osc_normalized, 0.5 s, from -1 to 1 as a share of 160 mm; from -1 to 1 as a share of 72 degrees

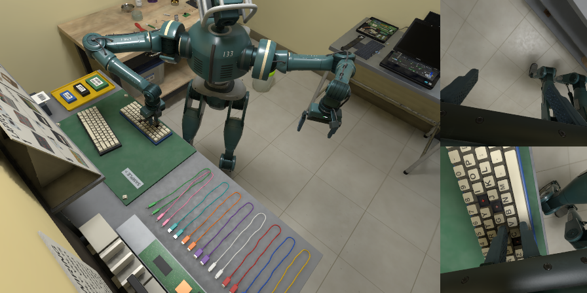R 288 -245 856, -8 -15 -99, -87 49 0, 21. L 322 472 1069, 0 0 -100, 0 -100 0, 110. Base. Camera 1074 210 1825, -60 -8 -80, -24 97 8

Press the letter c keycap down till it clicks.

[-0.009, -0.006, 0.029, -0.009, 0.002, 0.000, 1.00, 0.000, 0.000, 0.000, 0.000, 0.000, 0.000, -1.00, 0.000, 0.000, 0.000]
